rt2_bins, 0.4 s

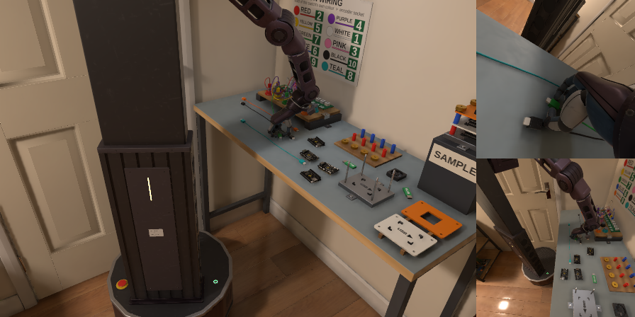R 122 -434 801, 0 0 -100, -11 99 0, 11, tips 14 21 91, 16 53 92, 5 37 53, -9 36 48, -18 35 44. Base. Camera -1058 -228 1446, 85 -4 -53, -4 -100 1

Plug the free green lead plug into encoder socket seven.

0 128 128 131 128 128 128 216 128 131 128 127 128 128 128 128 132 128 126 132 128 127 131 128 128 128
